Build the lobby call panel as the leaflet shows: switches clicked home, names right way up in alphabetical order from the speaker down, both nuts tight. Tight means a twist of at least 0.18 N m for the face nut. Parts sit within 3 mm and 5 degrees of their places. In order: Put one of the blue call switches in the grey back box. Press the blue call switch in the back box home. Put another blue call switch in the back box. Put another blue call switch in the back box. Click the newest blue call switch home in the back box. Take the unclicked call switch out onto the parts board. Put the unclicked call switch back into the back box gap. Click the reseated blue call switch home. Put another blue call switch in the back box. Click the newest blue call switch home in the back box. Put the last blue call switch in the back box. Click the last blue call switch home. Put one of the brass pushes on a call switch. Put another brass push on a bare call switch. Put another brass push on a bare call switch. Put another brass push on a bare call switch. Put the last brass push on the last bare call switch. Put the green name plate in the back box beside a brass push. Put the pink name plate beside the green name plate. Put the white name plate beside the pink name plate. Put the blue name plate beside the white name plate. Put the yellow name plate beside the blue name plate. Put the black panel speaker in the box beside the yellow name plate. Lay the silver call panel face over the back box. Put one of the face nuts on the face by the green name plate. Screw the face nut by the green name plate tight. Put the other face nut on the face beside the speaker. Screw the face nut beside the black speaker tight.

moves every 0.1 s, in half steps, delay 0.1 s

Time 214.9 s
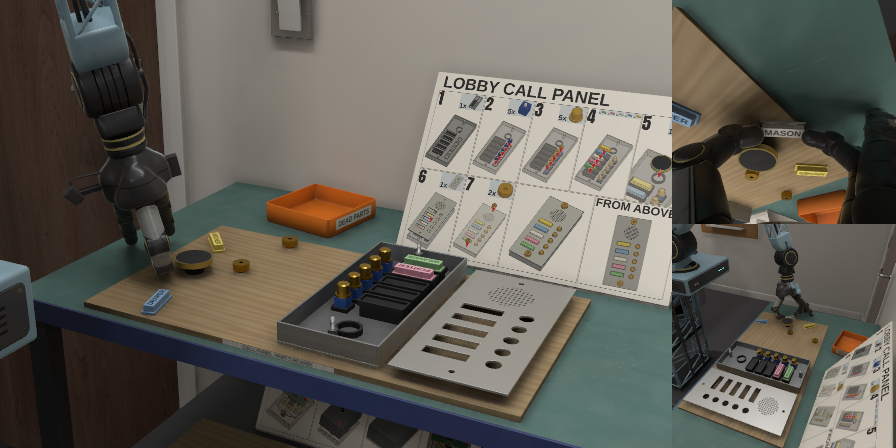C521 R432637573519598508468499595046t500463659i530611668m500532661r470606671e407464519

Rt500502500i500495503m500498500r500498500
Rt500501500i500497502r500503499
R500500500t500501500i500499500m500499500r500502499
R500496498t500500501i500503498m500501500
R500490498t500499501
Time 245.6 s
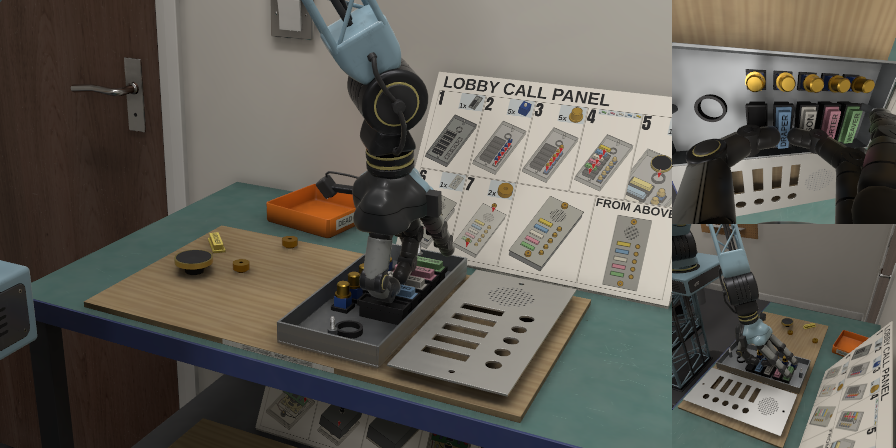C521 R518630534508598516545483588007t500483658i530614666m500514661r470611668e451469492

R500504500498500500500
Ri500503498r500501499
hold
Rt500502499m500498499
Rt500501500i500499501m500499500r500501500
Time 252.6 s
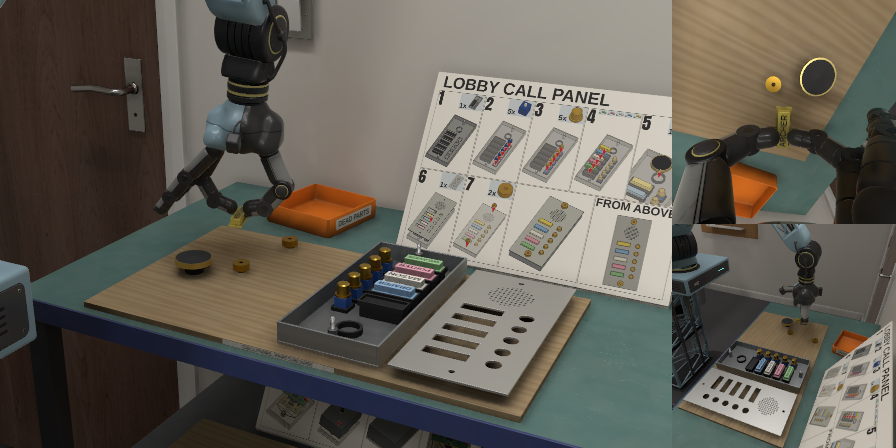C521 R464620580490599504403489522008t500483658i530611668m500514660r470610669e441468503

R583498416502582502500i500497502e495478460
R583500416502584502500e492480467
R581498418502584500500
R583500416504584500500
R581500416504582498500
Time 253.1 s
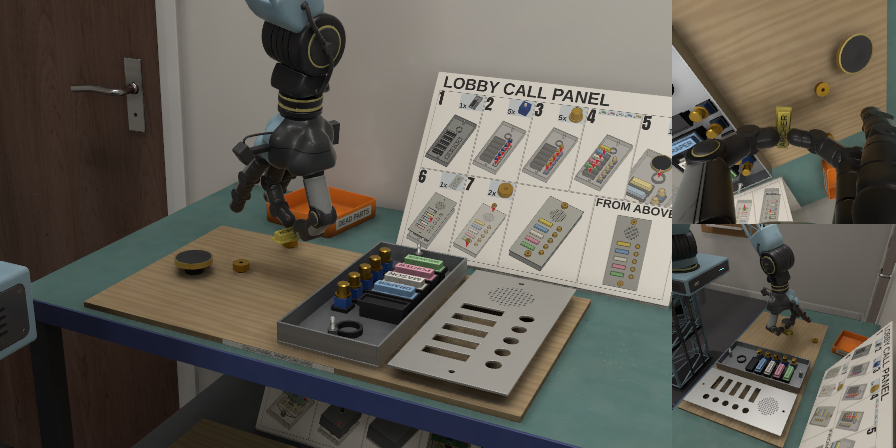C521 R486619557495599513447486584008t500483658i530606671m500514660r470608670e440462491

R581500416502582498500
R577506420502580498500
R572514427502574498500
R561524438502562496500
R545532454500546496500
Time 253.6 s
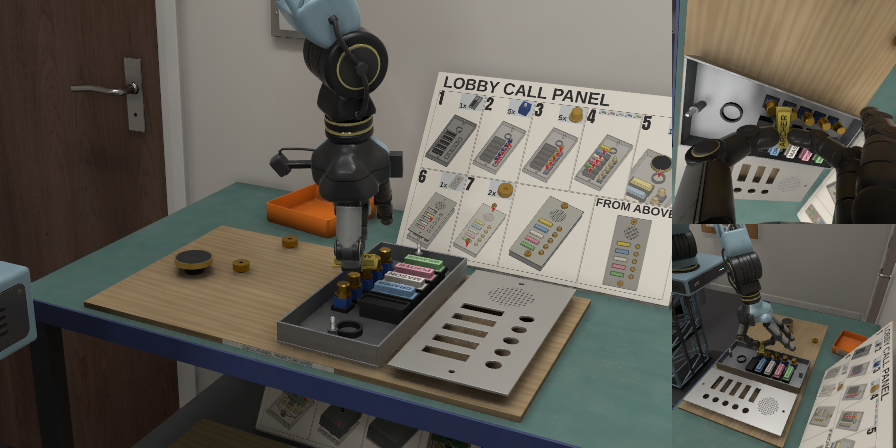C521 R507621535508598515521483596008t500483658i530605671m500514660r470608670e441460487

R527532473500528498500
R513524488500514498500
R504512496
R500504498
R500502500
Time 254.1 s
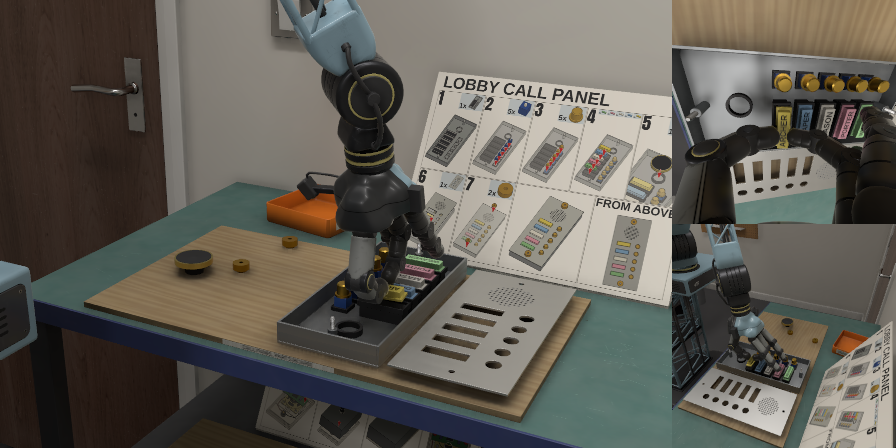C521 R514627527513598513544482588008t500483658i530605671m500514660r470608670e445464490

hold
hold
hold
R500500500500502500500
hold
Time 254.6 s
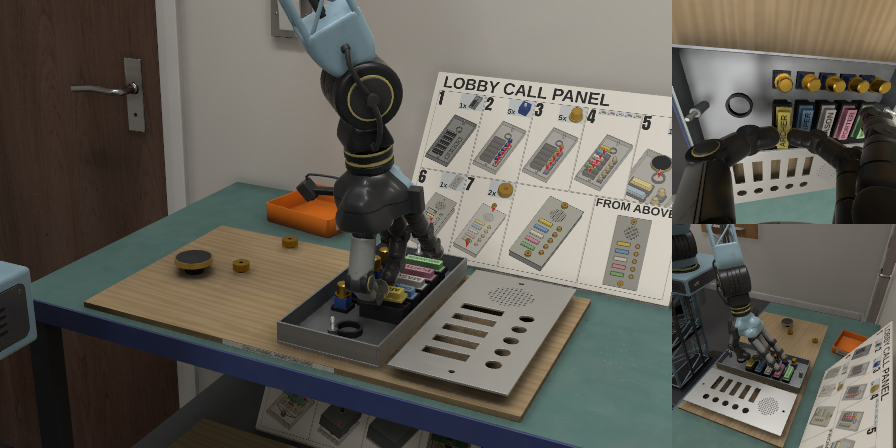C521 R514627527513598513544482588008t500483658i530605671m500514660r470608670e445464490

hold
hold
Ri500504498m500496498r500502499
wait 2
Ri500503498
Ri500502499r500501499
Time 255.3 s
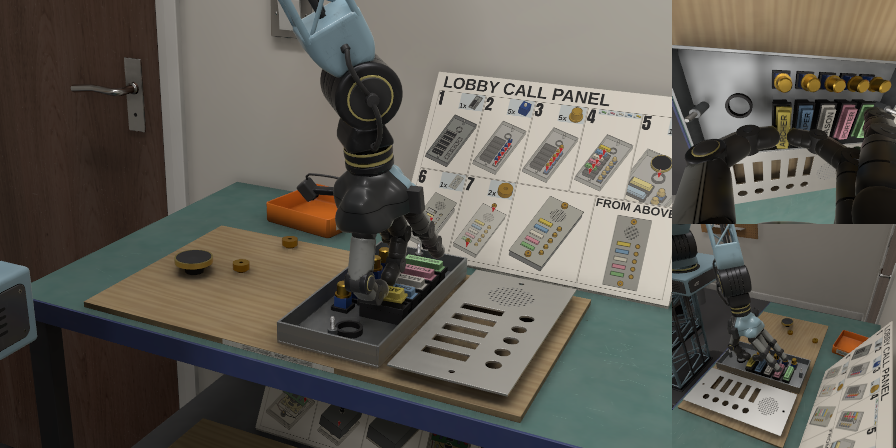C521 R514627527513598513545482588008t500483658i530610669m500514660r470609669e445464490

Rr500501499
Ri500501499
hold
hold
R500500498504498498500
R500502496506498497500
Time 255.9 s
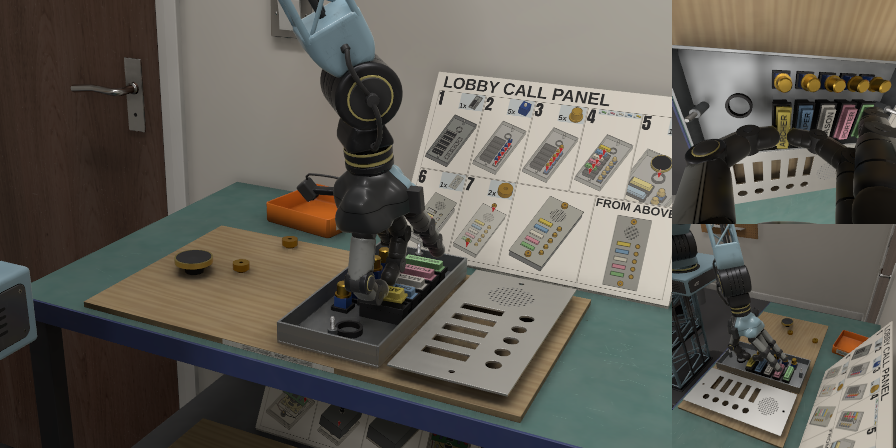C521 R514627527513598513545482588008t500483658i530608670m500514660r470610668e445464490

R504504496504500498500
R504506500
R502506500502500500500
R502504500
hold
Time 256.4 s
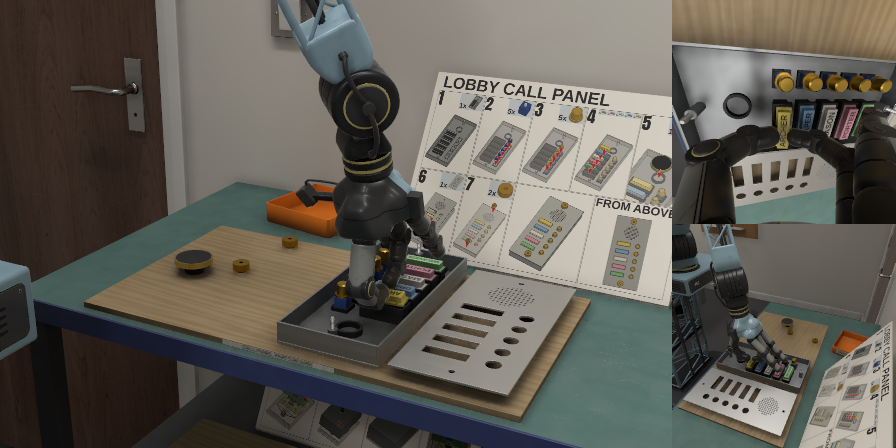C521 R515629527515598516544479587008t500483658i530607671m500514660r470610668e447464487

R498500502
R496500500
R496500500
R498502500503500506500
R502504500505500511500
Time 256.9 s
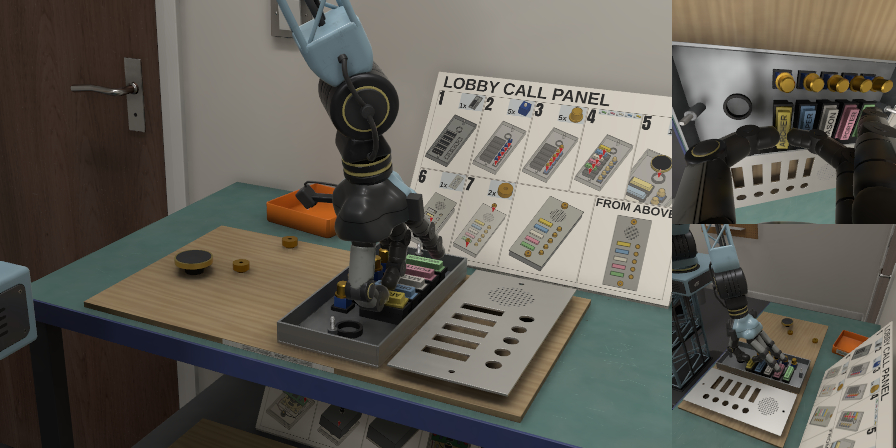C521 R514629527515597516544479587008t500483658i530607671m500514660r470610668e447464487

R504504498503500510500
R502500498498500504500
R498502500493500505500
R500504502489500505500
R502504502489500505500
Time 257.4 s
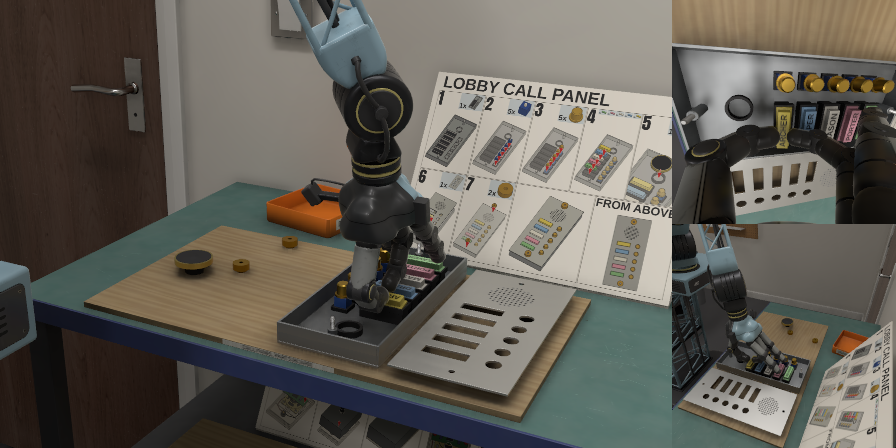C521 R514630527508598516545482587008t500483658i530607671m500514660r470610668e450466486

R502502502490500503500
hold
hold
Ri500502499r500503498
hold
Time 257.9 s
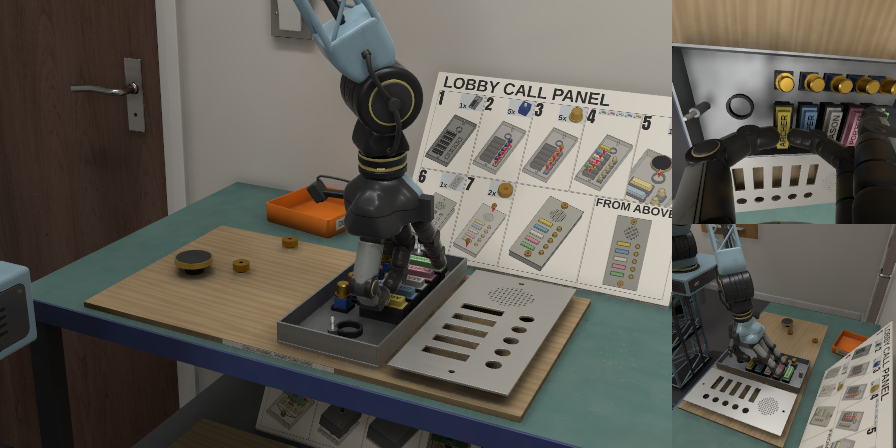C521 R515630527505599510545488588008t500483658i530608671m500514660r470610668e449467492

Ri500501499m500497498
Rt500501500i500499501m500499500r500499501
R500502500t500499500i500498501m500501500r500498502
Ri500497502
Rt500498500i500496502m500502500
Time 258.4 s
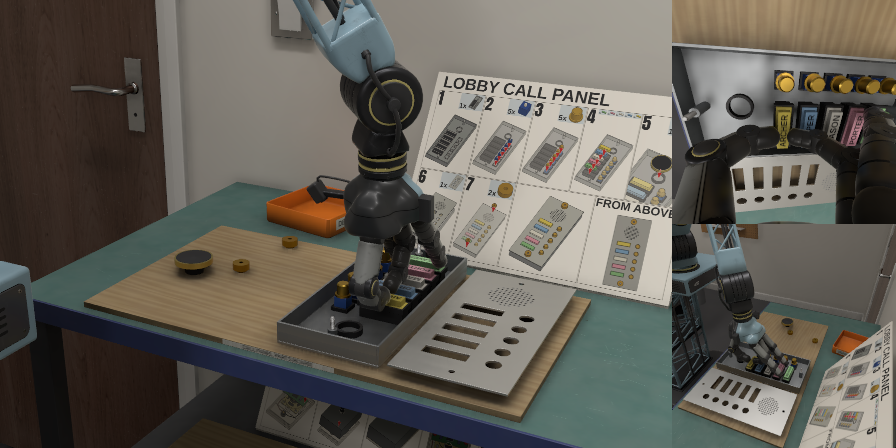C521 R515630527506599510545489588008t500483658i530609670m500514660r470612667e449467492

Rt500498500i500498502
Rt500497500m500503500
Rt500498500i500499501
Ri500497502
Ri500496503
Ri500497502
hold
Ri500499500
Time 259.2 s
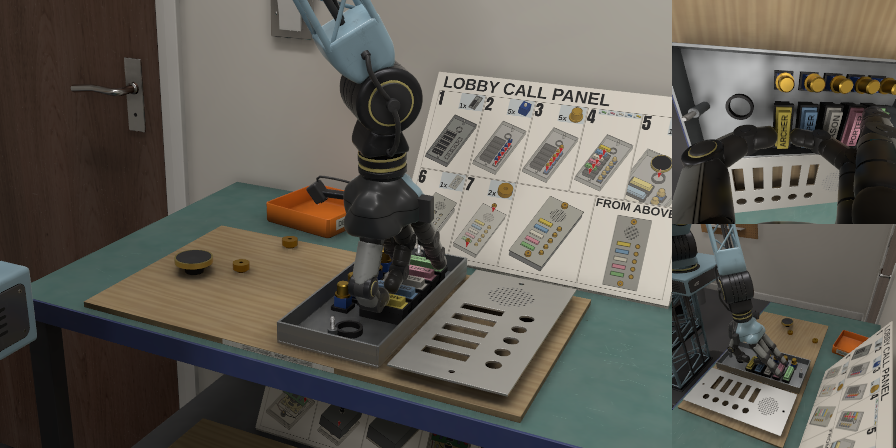C521 R515630527506599510545488588014t500480657i530608671m500518660r470611668e449467492

R500498500
R500492500
R500482498
R500472500
R498466500i500512492m500501500r500504497
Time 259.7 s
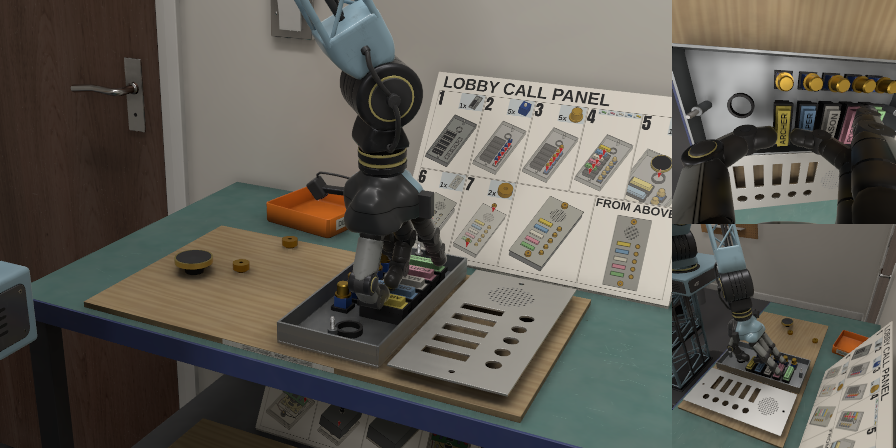C521 R515629527506599510545488588015t500479658i530603674m500518660r470611668e447466491

R498466500i500518488r500508494
R500474500i500515489r500508494
R500484500i500516488r500508493
R500492500r500506495
Rr500505496
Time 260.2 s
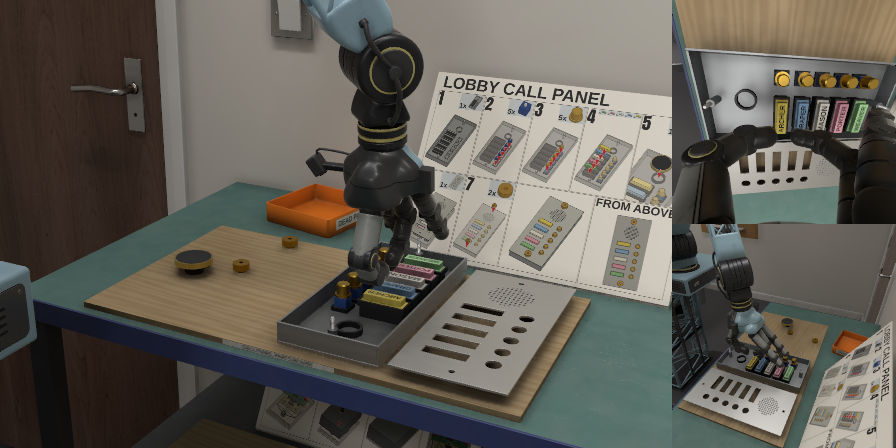C521 R514621527506599510545489588015t500479658i530614666m500518660r470619662e443462490

Ri500507493
Ri500505496r500504496
Rt500499501
Rt500492508i500499500m500508507r500498501
Rt500472519i500487510m500530518r500489508
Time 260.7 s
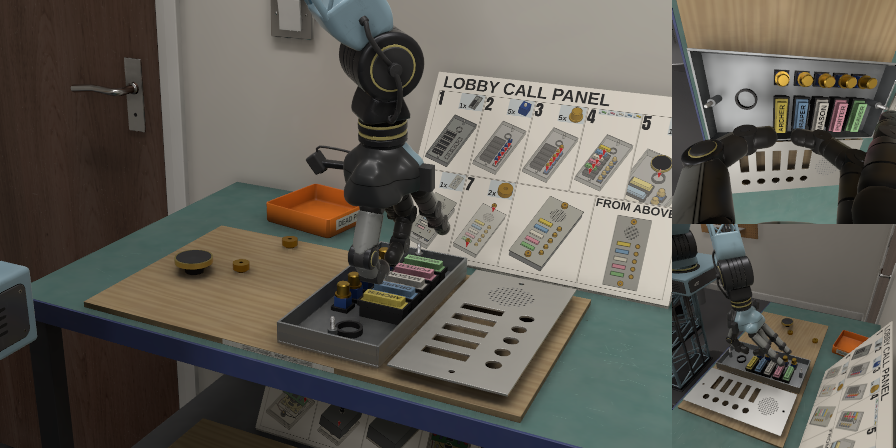C521 R514620527506599510545489588016t500479658i530623659m500518660r470621660e443462490

Rt500445521i500475517m500550520r500479514
Rt500439512i500472517m500557512r500482511
Ri500478511m500541502r500489505
Ri500488505m500521498
Rt500487496m500512497
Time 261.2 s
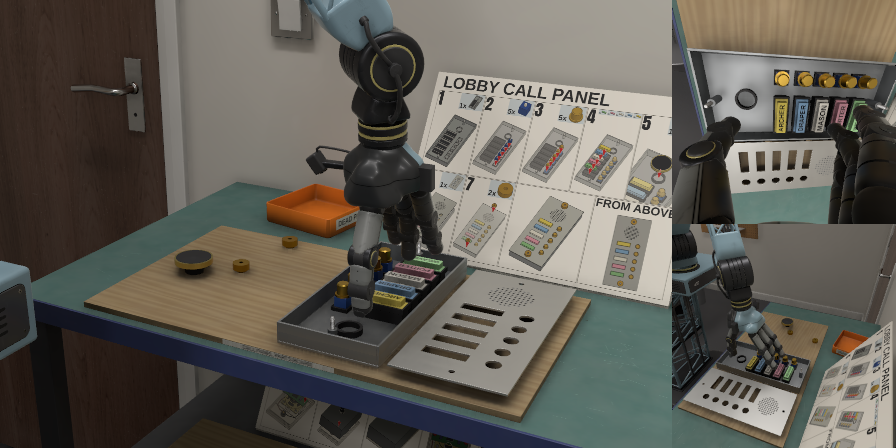C521 R515620527506599510545489588135t500420680i530595676m500578681r470593679e443462490

hold
Rt500498498i500497500m500501498r500499498
R498494502500502502500t500503499i500494500m500495499r500495498
R493490505500508502500t500508500i500491500m500491500r500491498e485496510
R476488515500522500500t500510500i500490500m500490500r500491498
